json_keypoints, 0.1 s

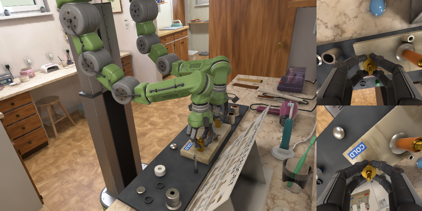R 523 -101 79, -1 0 -100, 60 80 0, 2, tips 20 -8 145, 18 10 144, -18 12 146, -18 -14 146. L 521 101 79, -1 0 -100, -21 -98 1, 4, tips 23 7 143, 18 -13 146, -18 -3 143, -18 8 144. Base. Camera 816 -739 593, -54 72 -43, 82 56 -10
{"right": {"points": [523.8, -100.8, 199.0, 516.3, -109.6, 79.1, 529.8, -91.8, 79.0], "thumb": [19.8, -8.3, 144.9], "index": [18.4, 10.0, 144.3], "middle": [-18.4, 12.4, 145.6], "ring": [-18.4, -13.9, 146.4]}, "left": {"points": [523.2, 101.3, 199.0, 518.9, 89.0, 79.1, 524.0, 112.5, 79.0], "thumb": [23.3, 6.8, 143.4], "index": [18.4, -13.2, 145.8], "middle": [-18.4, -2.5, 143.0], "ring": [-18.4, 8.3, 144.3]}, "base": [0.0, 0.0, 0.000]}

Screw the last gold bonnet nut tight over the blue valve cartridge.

{"right": {"points": [524.0, -100.9, 198.3, 517.0, -108.5, 78.3, 529.1, -92.5, 78.3], "thumb": [18.8, -14.8, 144.4], "index": [18.4, 12.5, 143.3], "middle": [-18.4, 10.9, 143.1], "ring": [-18.4, -10.9, 142.9]}, "left": {"points": [523.8, 100.0, 200.3, 520.4, 89.2, 80.4, 524.9, 108.7, 80.2], "thumb": [19.3, 13.4, 143.9], "index": [18.4, -9.2, 142.3], "middle": [-18.4, -9.5, 143.0], "ring": [-18.4, 9.8, 142.8]}, "base": [0.1, -0.1, 0.000]}
